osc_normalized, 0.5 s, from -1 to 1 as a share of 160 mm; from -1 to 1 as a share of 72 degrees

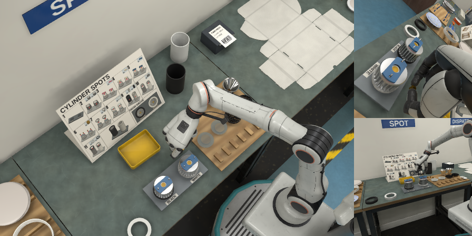R 547 167 82, 1 -1 -100, -2 100 -1, 0, tips 24 51 154, 26 82 156, 9 63 91, -14 61 82, -31 58 74. Base. Camera 214 678 1566, 26 -36 -89, -76 -65 4

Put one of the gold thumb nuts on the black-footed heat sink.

[-0.122, 0.385, 0.107, 0.002, -0.001, 0.276, 0.99, 0.000, 0.000, 0.000, 0.000, 0.000, 0.000, 0.000, 0.000, 0.000, 0.000, 0.000, 0.000, 0.000, 0.000, 0.000, 0.000, 0.000, 0.000]
